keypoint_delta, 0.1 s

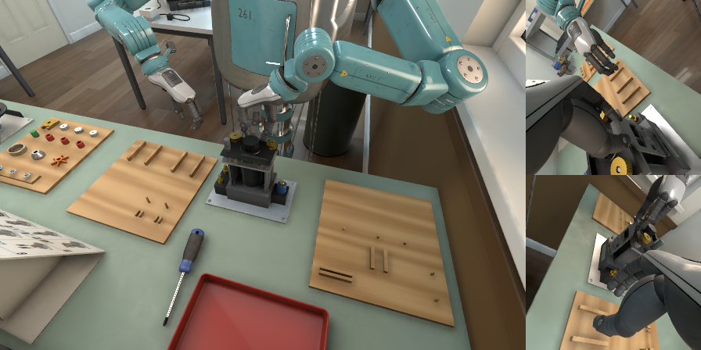R -198 423 585, 0 100 0, 78 0 -62, 43, tips 14 18 124, 21 75 125, 4 75 125. L -16 385 479, -4 100 -9, 95 2 -30, 13, tips 15 -27 124, 16 -65 125, 7 -45 63. Base. Camera 567, 0 74 67, 100 -1 0

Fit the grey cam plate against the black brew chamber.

R500500500496500502504500497t500500500m500500500 L500501499487500503511500496t501492498i501510497m500500500
